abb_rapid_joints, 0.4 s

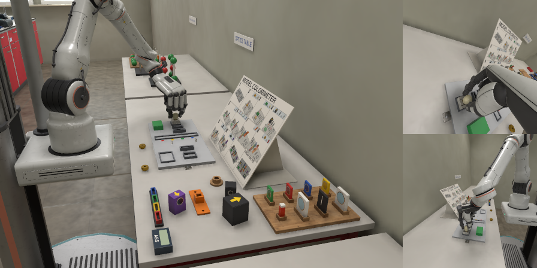R joints -55 25 111 -63 71 107, 460 331 61, 0 0 -100, 71 -70 0, 1, tips 7 50 177, 37 80 177, 9 63 99, -14 59 88, -31 58 79. Torso joints 471. Base. Camera 248 -1117 592, 21 89 -40, 97 -23 -1
MoveAbsJ [-54.7,24.7,110.6,-62.8,70.6,107.5], vmax, fine, tool0;
g_MoveTo 0.6;
Set_thumb [7.2,49.7,177.0];
Set_index [36.6,80.5,177.4];
Set_middle [9.4,62.7,99.4];
Set_ring [-14.1,58.8,88.4];
Set_little [-30.7,57.8,78.9];
Set_torso [470.9];
Set_base [0.0,0.0,0.0];

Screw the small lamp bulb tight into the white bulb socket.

MoveAbsJ [-54.6,24.7,110.5,-62.8,70.5,107.5], vmax, fine, tool0;
g_MoveTo 0.0;
Set_thumb [21.7,52.9,175.0];
Set_index [26.3,78.7,175.5];
Set_middle [9.4,62.7,98.6];
Set_ring [-14.3,58.8,88.1];
Set_little [-30.7,58.0,78.1];
